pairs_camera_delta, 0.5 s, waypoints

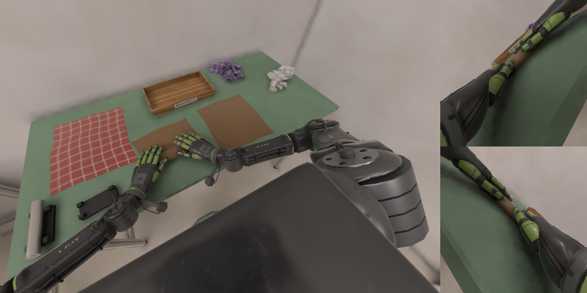R -119 41 652, -39 26 88, -75 -64 -15, 30, tips 56 104 74, 27 143 97, 4 154 102, -18 145 97, -40 123 85. L -254 106 614, 1 8 100, -3 100 -8, 30, tips 56 -104 75, 26 -144 96, 5 -153 102, -18 -145 97, -40 -123 85. Base. Head -28 58. Camera 1389, 0 -53 -85

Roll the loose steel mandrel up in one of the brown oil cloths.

R: position x=+0 y=+1 z=+2 grip=-1 thumb thumb_x=-1 thumb_y=+0 thumb_z=+0 index index_x=+0 index_y=+0 index_z=+0 middle middle_x=+0 middle_y=-1 middle_z=+1 ring ring_x=+0 ring_y=+0 ring_z=+0 little little_x=+0 little_y=+0 little_z=+0 | L: position x=+0 y=+2 z=+2 rotation rx=-0.1 ry=+0.0 rz=+0.0 grip=-1 thumb thumb_x=+0 thumb_y=+0 thumb_z=-1 index index_x=+1 index_y=+0 index_z=+1 middle middle_x=+0 middle_y=+0 middle_z=+0 ring ring_x=+0 ring_y=+0 ring_z=+0 little little_x=+0 little_y=+1 little_z=+1 | base forward=+0 left=+0 turn_left=+0.0
